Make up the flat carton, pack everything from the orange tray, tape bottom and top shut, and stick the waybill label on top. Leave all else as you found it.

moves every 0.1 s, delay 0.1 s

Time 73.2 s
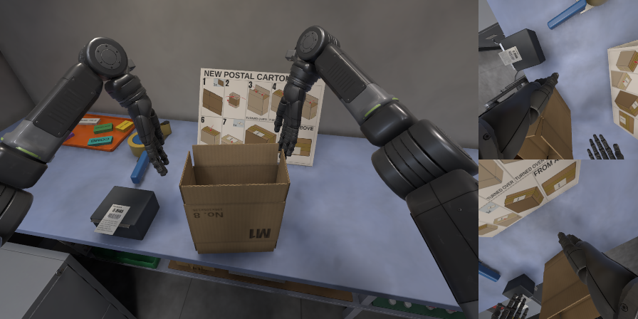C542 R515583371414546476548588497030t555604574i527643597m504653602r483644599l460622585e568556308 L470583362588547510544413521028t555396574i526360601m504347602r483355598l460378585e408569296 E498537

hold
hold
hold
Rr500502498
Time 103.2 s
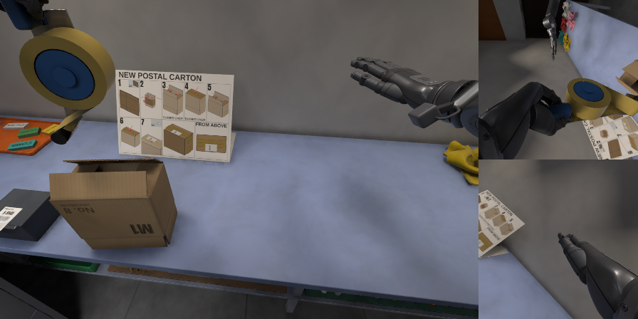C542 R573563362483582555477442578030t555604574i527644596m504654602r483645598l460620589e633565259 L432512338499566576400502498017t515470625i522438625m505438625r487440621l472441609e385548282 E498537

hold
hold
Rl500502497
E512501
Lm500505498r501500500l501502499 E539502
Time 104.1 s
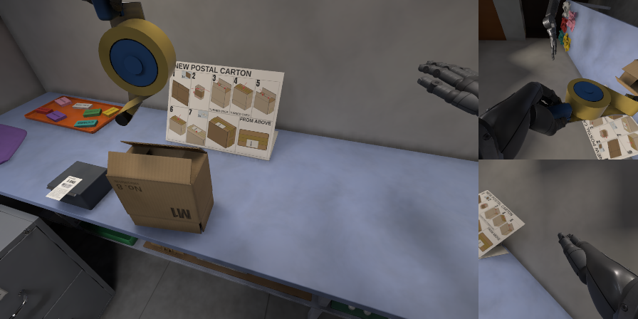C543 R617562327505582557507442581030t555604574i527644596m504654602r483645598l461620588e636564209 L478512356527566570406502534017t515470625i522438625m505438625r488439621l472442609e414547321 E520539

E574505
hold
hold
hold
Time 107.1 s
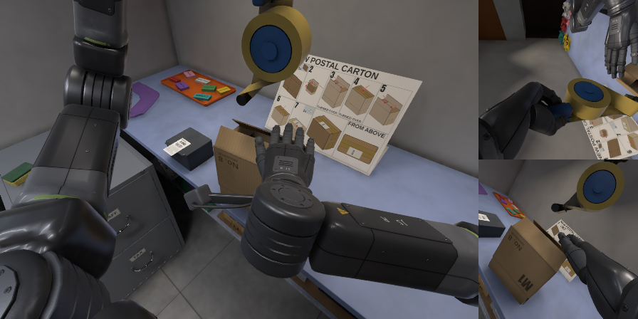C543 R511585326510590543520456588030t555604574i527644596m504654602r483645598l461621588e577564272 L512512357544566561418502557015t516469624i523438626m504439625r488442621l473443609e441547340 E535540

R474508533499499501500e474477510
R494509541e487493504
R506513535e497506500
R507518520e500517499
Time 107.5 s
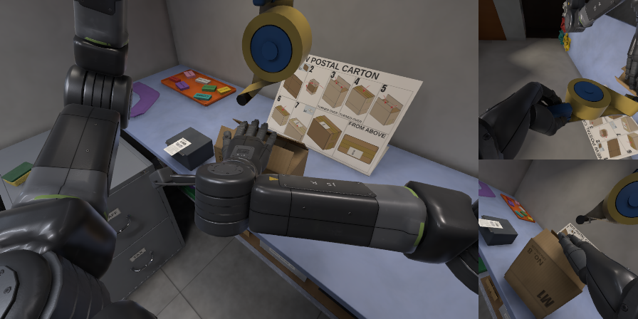C543 R503590340510591541520458588030t555604574i527644596m504654602r483645598l461620588e570559275 L512512357544566561418502557015t516469624i523438626m504439625r488442621l473443609e442547340 E535540

R505522508
R503523503
R501523500e499522497
R501528499l500501498e499530495
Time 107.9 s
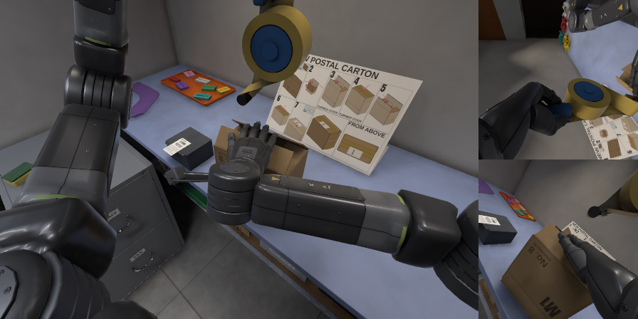C543 R504597344510590543519456588031t555604574i527644596m504656599r483647595l460623586e569566275 L512512357544565561418502557015t516469624i523438626m504439625r488442621l473443609e441547340 E535540

R501533499i499499501m501497503e498536493
R502530501m501497504r500497504e498534493
R502521500i500497503m500496505r500496505l499500499e499523494
Rt501500500i500498503l499500498
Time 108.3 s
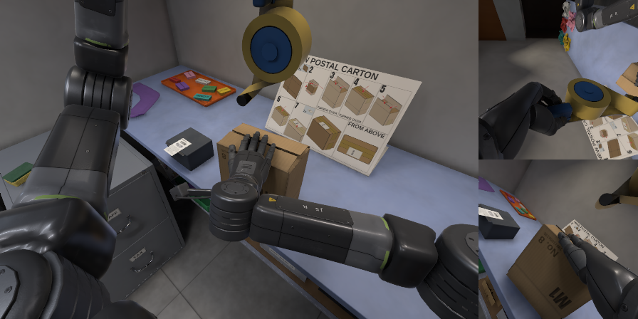C543 R503606344511589545519454587032t555604573i526645594m504657598r482648593l461624585e568577273 L512512358544566561418502557015t516469624i523438626m504439625r488442621l473443609e441547340 E535540

Ri501498503m501493507l499499499
Rt499500501i501497504m501494507r500495506l499496502
R503509500t500499502i501496505m501494507r500495505l499498499
Rm501495506
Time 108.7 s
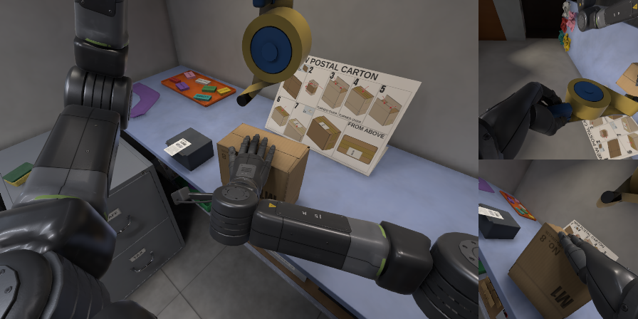C543 R503607345510588546519453586031t556605573i526646594m504655599r482647595l460623583e569578273 L512512358544566561418502557015t516469624i523438626m504439625r488442621l473443609e441547340 E535540

Rm501493508r500494506l499501497
Rt499499502i501495506l499499501 L502498500
Ri501494506l500499502
Rt499499503i501494507m501492509r500494507l501499503
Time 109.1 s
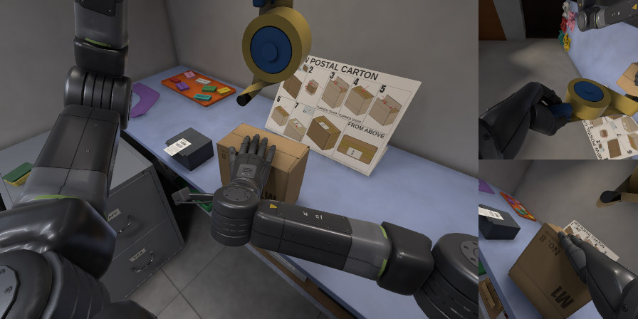C543 R503607345510588546519453586031t556604574i527645595m504655600r482646595l459623582e569578273 L512512358544565561418502557015t516469624i523438626m504439625r488442621l473443609e441547340 E535540

Rl501500503 L501498499t504458478i497528487m501513495r501502500l502502499
Ri501494507m501492509r500494507l501499503
Ri501495506r500493508l501499501
Rt499499502i501494506m501492509l501499502e498510498
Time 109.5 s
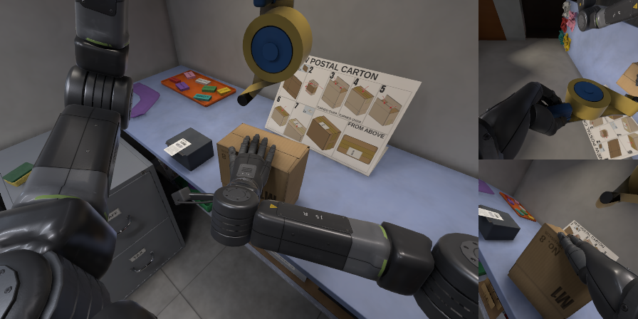C543 R503606345510588546519453586031t556604575i527645596m504654601r482646596l460624584e569578273 L512512358544565561418502557015t516469624i522438626m504439626r488442622l473443608e441547340 E535540

Rm501492508l500498502e495524493
Ri500494506e491535489
Rt499500501r500493507l500499501e488538487
Rm501492508l500499502e485538486
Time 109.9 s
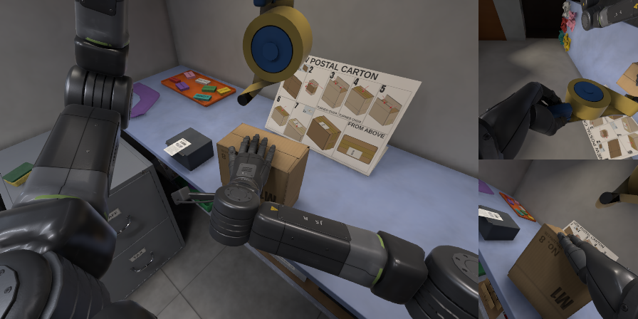C543 R503606345510588546519453586030t556603575i527644596m504654602r482645597l460623585e566588269 L512512358544565561418502557015t516469624i522438626m505439626r488442622l473443608e441547340 E535540

Rt498500501e483537485
Rt499500501l500499501e480534484
Re481528485
Rt498500500i501494506
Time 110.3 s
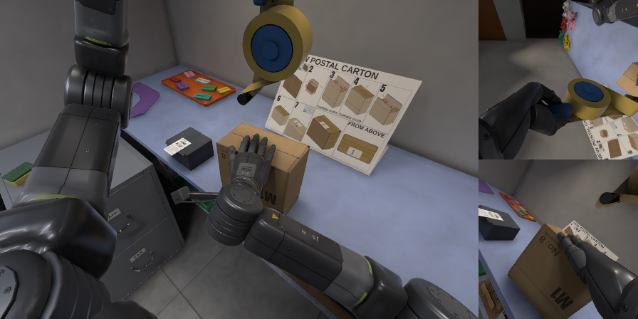C543 R503606344510588546519453586030t556603575i527643597m504653602r482645597l460623586e560601264 L512511358544565561418502557015t516469624i522438626m505439626r488442622l473443608e441547340 E535540

Rt499500500
Rt499500500
Rt498501500i500494506
hold
Ri500494507m500493507l500500499 L503499498
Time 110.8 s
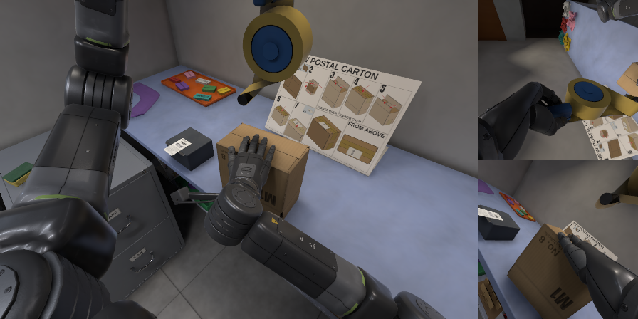C543 R503606345510588546519452586029t556604575i527643597m504653602r482644598l460622586e559602263 L512512358544565561418502557015t516469624i522438626m505439626r488442622l473443608e442547340 E535540

Rr500495506l500500499 L517504489502501504500r500503499l501501500
Ri501494506l500500499 L535510479505501509500
Ri501494506l500500498 L547514472507501513500
Rr500495505l500501497 L549515470507501513500
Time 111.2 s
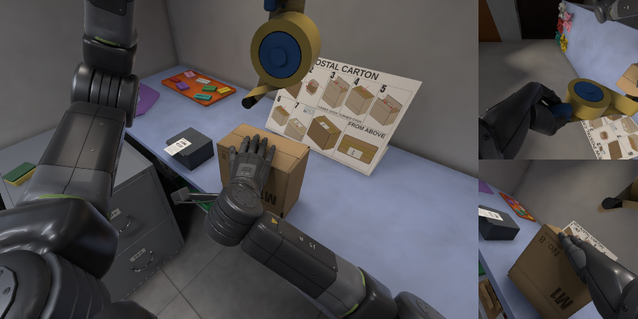C543 R503606344510588547519452586029t555604574i527643597m504653602r482645598l460622586e559602263 L521515352540566564419493558015t516469624i522438626m505439626r488442622l473443609e450544341 E535540

Rm501493507r500496505l500502496 L547515470506502513500
Rl500502495 L546516470506502512500e535483497
Rm501493508r500494506l500503494e500501499 L546516471507502512500e532478494
Rr500491509l500503494 L545517471507502512500e533479492
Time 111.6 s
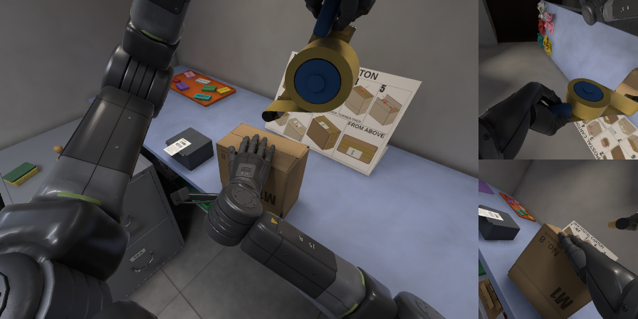C543 R503606345510588546519452586029t555604574i527644597m504653602r482645598l460623585e559602263 L539522340529566569423473558015t516469624i522438626m504439626r488442622l473443609e464538340 E535540

Rr500492508l499503494 L544520472507501513500e538482490
Rr500495505l499501498 L542523474507501513500e535481488
Rm501493507r500496504l499500500 L539525476508501513500e534482486
Rr500495505 L535528477508501514500
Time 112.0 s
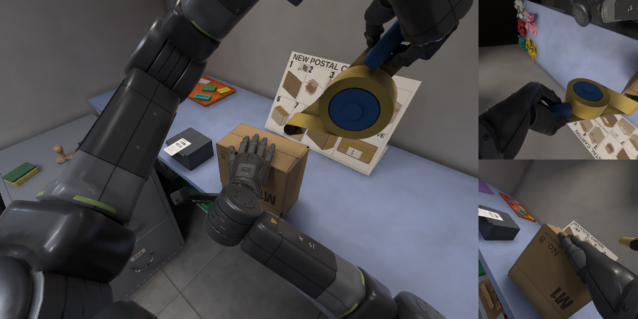C543 R503606345510588547519452586030t555604574i527644596m504654602r482645597l460624584e558602263 L557532329517562577432451554015t516469624i522438626m504439626r488443622l473443609e478530335 E535540

Rt499500501 L532532478508501515500e537492484
Ri500494507 L530535481508501514500e529484482
L526540483508501514500e526483481
Rt500500501m500493508 L521544486509500515500e529493482
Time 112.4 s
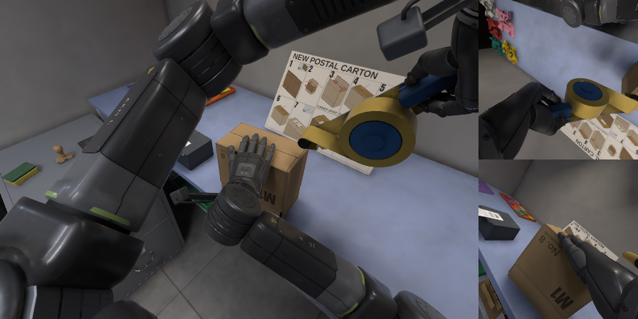C543 R503606345510588546519453586030t556604574i527644596m505654601r483645597l459625583e558602263 L569546321505555584444432548015t516469624i522438626m504439626r488443621l473444609e491524328 E535540

Rr499494506 L517549488509500516500e533507484
Rm500492508 L515552490509500516500e535515484
Rm500493507 L513552492509500515500e534519484
Rt499500501m500493508e497503498 L511552493510500515500e532519482
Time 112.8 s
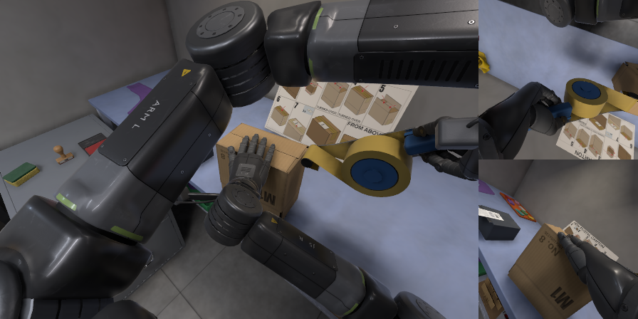C543 R503606345510588546519453586030t556604574i527644596m505654601r482645597l459625583e558602263 L575567317494543590461416538015t517469624i521438626m504439626r488444621l474444608e505529322 E535540

Rm500492508 L509549494509500514500e530521483
L506546494508500512500t501459478i498529486m500512494l499500500e526526485
Rt500499500m500493507r499494507 L503539497506500510500
Rt498500500i500494506m500492508 L499533500505500508500
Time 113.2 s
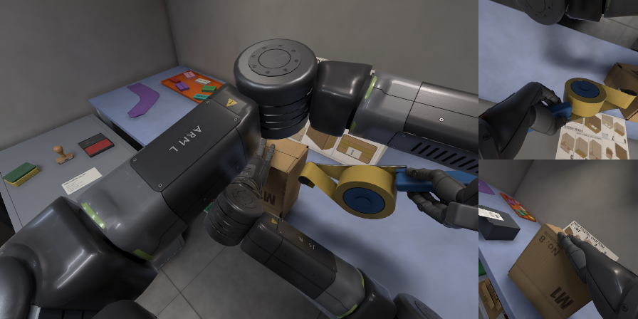C543 R503606345510588546519453586030t556604574i527644596m504654601r482645597l459625583e558602263 L577586315488531594476407528015t518468624i521437626m504440625r488444621l473444608e515539316 E535540

Rt499500501 L496523503505500509500e510518494
Rt498500501 L494517503507500511500e509520494
Ri500493507 L494509503508501513500t499459479r500500501e511516491
Rt499500501 L494504503509501514500e511510489
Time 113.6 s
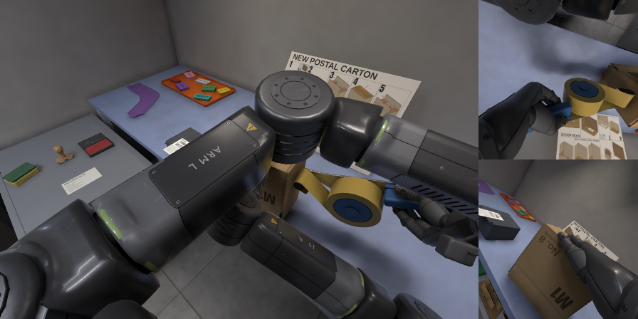C543 R503606345510588546519453586030t556604574i527644596m504654601r482645597l459625583e558602263 L576593316484522596486403520015t518468624i521437626m503440625r488444621l473444608e519546313 E535540

Rt498500501m500492509 L495500503507501511500e506506493
Rt498500501r499494506 Lm501510496r500506497
hold
Ri499493507m499492508
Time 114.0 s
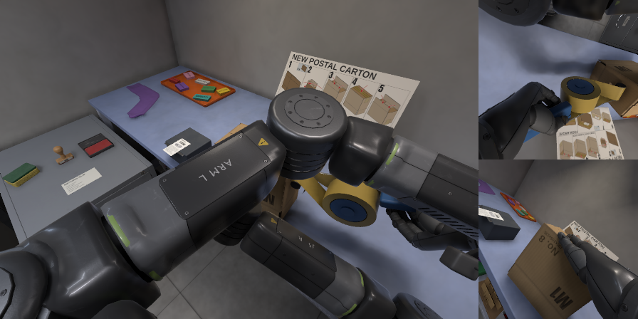C543 R502606345510588546518453586030t556604574i527644596m505654602r483645597l459625583e557602264 L575593316484514598497401514015t519469624i521437626m503441624r488448620l473444608e520548311 E535540

Rt498501501m499493508r499494506 Lt496458478m501508497r500502500
L498499504499499499500
Ri499493508m499493507 L500498503496498493500r501500500
L502499504494499491500t495459478r500497501
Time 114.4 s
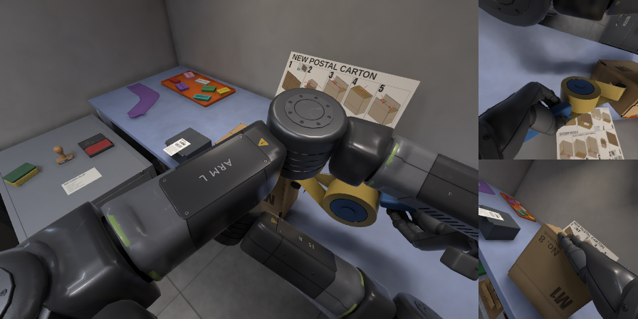C543 R502606345510588546518453586030t556604575i527644596m505654602r483645597l459625583e557602263 L575593316484516597495401515015t519469624i521437626m504441624r488448621l473444608e519548312 E535540

Ri499493508r499494506 L502503508r500499500
Rm500492508 L500505511501500501500t496459479m501510496r500504498
Rt499500500 L495504511506500509500r501506497
Ri499494507 L493499509507500511500e506504494
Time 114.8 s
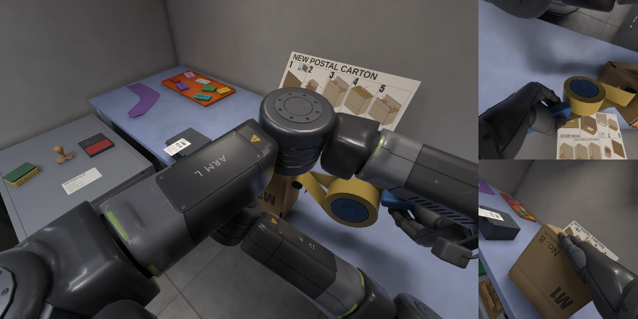C543 R502606345509588546518453586030t556604574i527644597m505654602r483645597l459625583e557602263 L576595319484519597491402517015t516469624i521437626m504440625r487445621l473444608e519549313 E535540

L493492507505500508500
Ri498494506r498494507 L494486506
Rt497501501i498493507 L494483505t495459478r500502499
Ri497493507m498491508r497493507 L495483505
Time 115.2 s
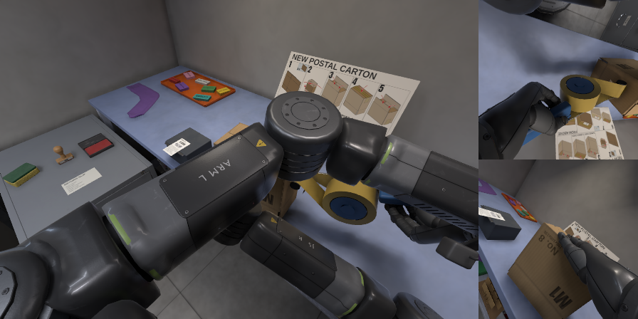C543 R502606345510588546517453586030t555604574i528644596m505654601r483645597l459625583e557602264 L575591319484515598496401514015t519469625i520437626m504442624r488448620l473444608e519548313 E535540

Rt498500501 L496483504t493458478i499528487m501507497
Rt499500500i497493507 L496483504
Rm498490509 L497483503
L497483504
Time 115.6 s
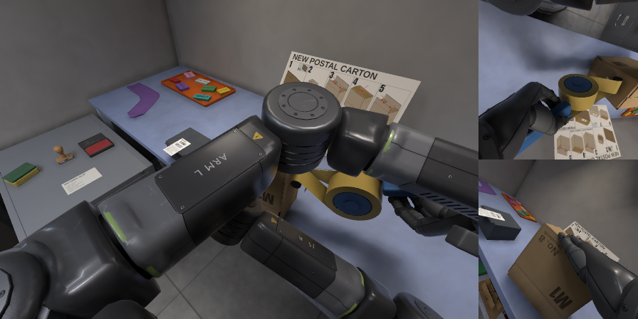C543 R502606345510588546517453586029t555604574i527644596m505653601r483645597l459625583e558602263 L575586320484515597496401515015t519469625i521437625m504442624r488448620l473444608e519545313 E535540

Rt498500501i498493508m498491509 L497483503
L496482503
L497482503
Rt498501501i498493507m499491510 L497481503499500499500
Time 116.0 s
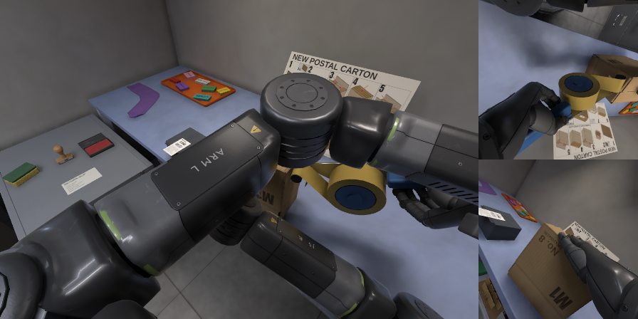C543 R502606345510588546517453586029t555604574i527644597m504653602r482645597l459625583e558602263 L575580320483514597496401514015t519469625i522437625m504441625r488447621l473444608e519542312 E535540

Rt497501501i498494506 L497477503494500491500t492458478i498529487r501503499e486481510
Rt499500501i498493506m499491510e499503498 L497473502490500484500t497459479m501512496r501505498e477470515
Rt499500500i498492507m499492509 L494469503488500481500e470464517
Rt500499500r498494506 L491467504488501481500e463463518
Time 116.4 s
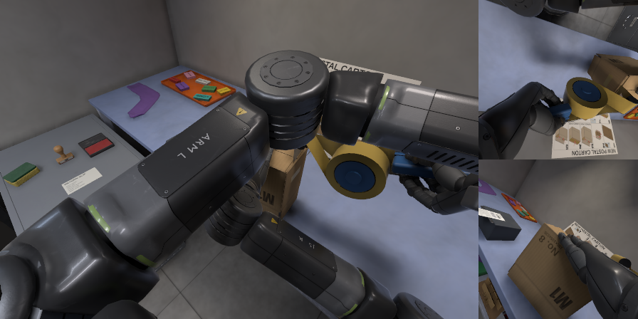C543 R502606345510588547517452586029t554604575i526643596m504653602r482645598l459625583e558602263 L574572321486526595481405524016t512468624i519438625m505438626r487445621l473444608e511532318 E535540

Ri498493507m499492508 L489465505487501481500e459466518
Rt499500501m499491509 L488465505487500481500t500460479i501527488e459479519
Rt500500501m499492508 L487466506487500481500e458490521
Rr499494506 L486467507488500481500
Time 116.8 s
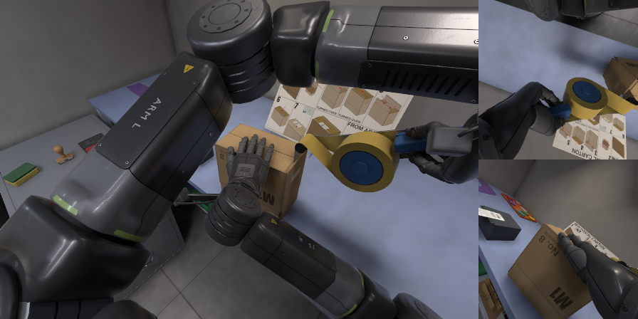C543 R502606345510588547518452586029t555604574i526643596m504653602r482645597l459625583e558602263 L570559322497546589457419541016t511469624i518438625m505438626r487445621l473444608e494523326 E535540

Ri499493508 L484468509489500482500t502460479
L482470510489500482500
Rm500492508r499494507 L480473511489501482500e459513519
Rt501500500i499492508 L478475512489501483500e459518518
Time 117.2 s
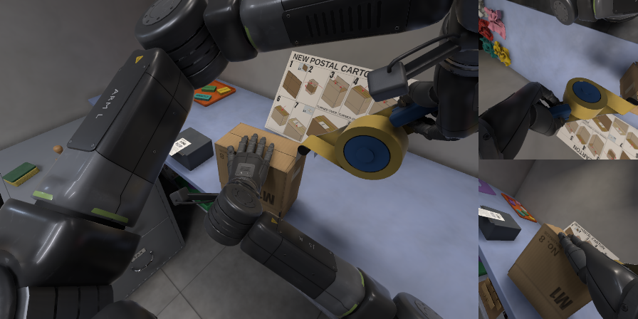C543 R502606345510588547517452586029t555604574i526644597m504653602r482645597l459625583e558602263 L564547326512559580438441553015t511469624i518438625m505438626r487445621l473444608e477525334 E535540

L476478514490500484500e457517515
Rr499495506 L475480515490500484500
Rt501499500r499495505 L474483516491500485500t503459479
Rr499493507 L473487517491500486500
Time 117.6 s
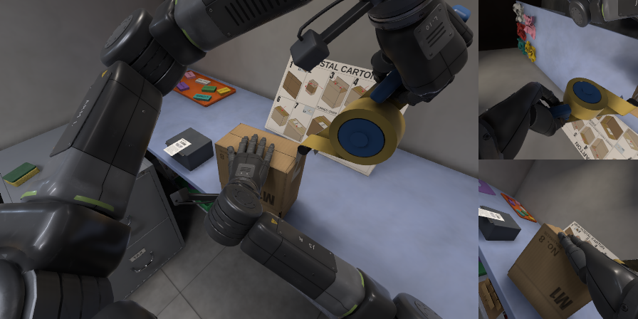C543 R503606345510588547518452586029t555604574i527643597m504653602r482645598l459625583e558602263 L554540331528566570428466560015t511469624i518439625m505438626r487446621l473444608e460533339 E535540

Rr499492508 L473489518491500487500
Rt500500501r499495505 L478493515493500489500t504458479r501505498
Rt502499500 L488496508496500494500
Rt499500500i499493508
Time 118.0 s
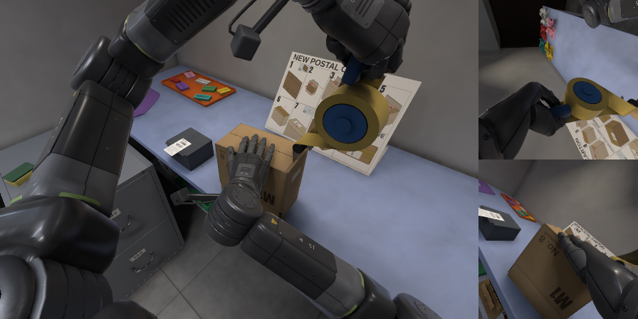C543 R503606345510588547518452586029t556604574i527643597m504653602r482645598l459625583e559602263 L545536337539567563424486563015t511469624i518439625m505438626r487445621l473444608e447540340 E535540

Rt500499500
Rt501500500 Lt505458479m499512495
Rt503499500
Rm499492508
